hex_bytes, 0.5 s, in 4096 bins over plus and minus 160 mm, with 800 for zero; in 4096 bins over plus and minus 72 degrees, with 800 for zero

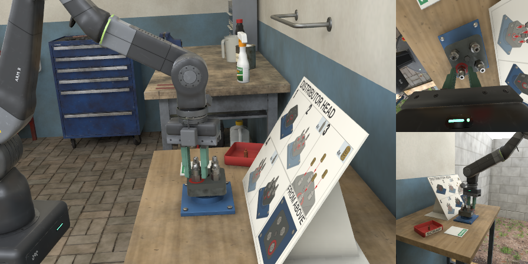R -25 392 903, 0 100 0, 96 0 -27, 28. Base. Camera 475, -2 31 95, 100 5 0

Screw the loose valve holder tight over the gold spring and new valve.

8008018008068017F0FFE800800800
